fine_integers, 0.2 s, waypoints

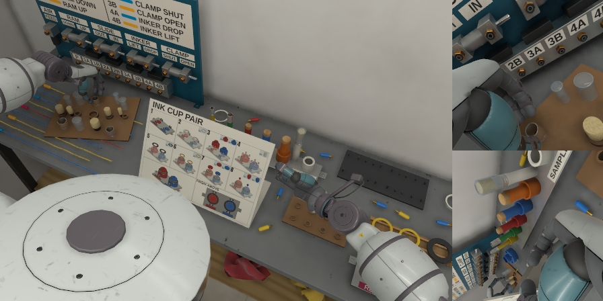R 631 4 190, -2 97 26, 45 24 -86, 11, tips 24 36 133, 26 80 136, 9 55 93. L 625 774 59, 0 0 -100, -98 -21 0, 30, tips 21 -33 153, 34 -83 155, 9 -83 155. Base. Camera 40 -209 1059, 51 33 -80, 55 -84 1
63082,400,18997,-12805,-3186,-3821,1142,2406,3563,13320,2612,8036,13552,853,5454,9251,62493,77350,5875,24467,-19705,34,2994,2144,-3286,15297,3365,-8335,15450,861,-8305,15469,0,0,0

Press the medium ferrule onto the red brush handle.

63071,398,18999,-12816,-3167,-3801,1136,2412,3636,13318,2610,8035,13546,853,5457,9264,62472,77371,4419,24477,-19702,49,3026,2101,-3221,15321,3366,-8335,15498,862,-8299,15473,-10,-4,-1
